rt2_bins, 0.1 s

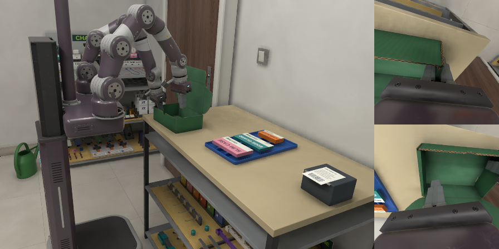R 448 -87 125, 18 5 -98, -34 94 -1, 0. L 410 99 31, 21 4 -98, -7 100 2, 13. Base. Camera -222 -1365 544, 45 83 -34, 88 -47 4

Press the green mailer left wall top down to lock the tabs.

0 133 143 129 130 129 144 254 128 128 128 128 128 128 255 128 128 128
